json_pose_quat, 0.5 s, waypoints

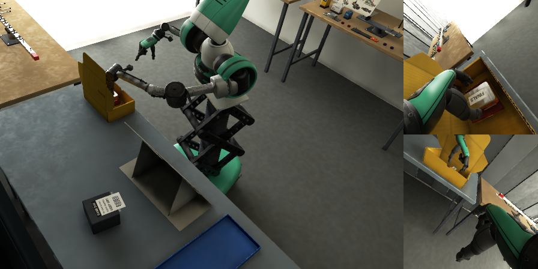R 253 -454 874, 19 4 -98, 97 17 20, 72, tips 15 -12 123, 15 105 123, 6 43 74, -10 41 66, -21 39 59. L 551 -207 878, 1 -1 -100, -29 96 -1, 68, tips 15 -5 124, 23 -88 125, 6 -88 126, -10 -40 65, -21 -39 59. Base. Camera 883 1263 2059, -39 -60 -70, -89 44 12
{"right": {"position": [0.253, -0.454, 0.874], "rotation": [0.062, 0.641, 0.761, 0.077], "gripper": 0.072, "thumb": [0.015, -0.012, 0.123], "index": [0.015, 0.105, 0.123], "middle": [0.006, 0.043, 0.074], "ring": [-0.010, 0.041, 0.066], "little": [-0.021, 0.039, 0.059]}, "left": {"position": [0.551, -0.207, 0.878], "rotation": [0.003, -0.146, 0.989, -0.003], "gripper": 0.068, "thumb": [0.015, -0.005, 0.124], "index": [0.023, -0.088, 0.125], "middle": [0.006, -0.088, 0.126], "ring": [-0.010, -0.040, 0.065], "little": [-0.021, -0.039, 0.059]}, "base": [0.000, 0.000, 0.000]}

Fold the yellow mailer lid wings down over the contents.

{"right": {"position": [0.252, -0.454, 0.874], "little": [-0.021, 0.039, 0.060]}, "left": {"position": [0.507, -0.200, 0.925], "rotation": [0.001, -0.144, 0.990, -0.005], "middle": [0.006, -0.089, 0.126], "ring": [-0.010, -0.040, 0.066], "little": [-0.021, -0.039, 0.060]}}
